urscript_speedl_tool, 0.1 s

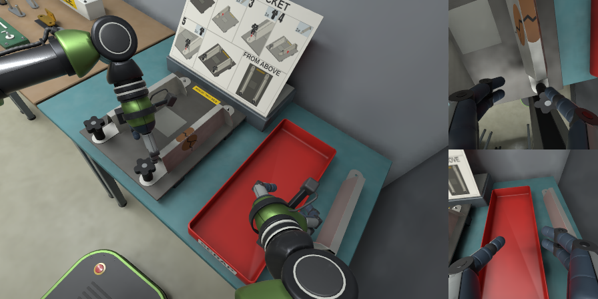R 181 437 188, 46 67 58, 78 0 -62, 59, tips 0 -39 145, 12 38 146, -12 38 146. L -130 492 338, 0 100 -1, 52 -1 -86, 65, tips 0 45 146, 12 -38 146, -12 -38 146. Base. Camera 568, 10 82 56, 99 -12 0

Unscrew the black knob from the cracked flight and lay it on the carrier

speedl(in_tool([0.000, 0.000, 0.000, 0.00, 0.00, 0.00]), a=5) # right
rq_move(135) # right
set_thumb([0.000, 0.000, 0.000]) # right
set_index([0.000, 0.000, 0.000]) # right
set_middle([0.000, 0.000, 0.000]) # right
speedl(in_tool([-0.088, -0.007, -0.001, 0.01, -0.02, 0.57]), a=5) # left
rq_move(134) # left
set_thumb([0.000, -0.016, 0.000]) # left
set_index([0.000, 0.000, 0.000]) # left
set_middle([0.000, 0.000, 0.000]) # left
set_base([0.000, 0.000, 0.00])
